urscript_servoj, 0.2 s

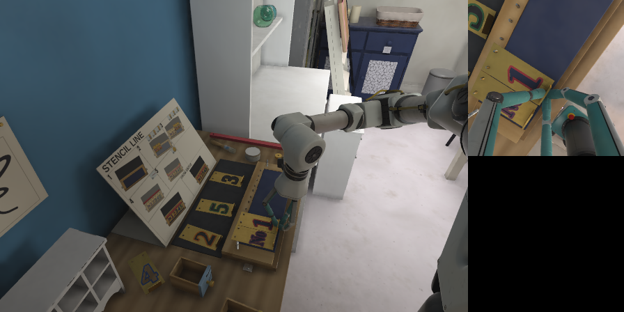R joints 26 59 -41 126 -125 92 44, 363 -220 41, 12 1 -99, -98 -13 -12, 0, tips 0 -7 199, 3 4 199, -5 4 199. Torso joints 412. Base. Camera 257 343 716, 32 -73 -60, -92 -39 -2
servoj([0.4514, 1.0307, -0.7220, 2.2056, -2.1805, 1.6122, 0.7722])
rq_move(255)
set_thumb([0.000, -0.007, 0.199])
set_index([0.003, 0.004, 0.199])
set_middle([-0.005, 0.004, 0.199])
set_torso([0.412])
set_base([0.000, 0.000, 0.0000])

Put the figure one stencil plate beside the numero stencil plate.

servoj([0.4497, 1.0311, -0.7227, 2.2055, -2.1833, 1.6090, 0.7721])
rq_move(247)
set_thumb([0.000, -0.011, 0.200])
set_index([0.006, 0.006, 0.200])
set_middle([-0.008, 0.006, 0.200])
set_base([0.000, 0.000, -0.0001])
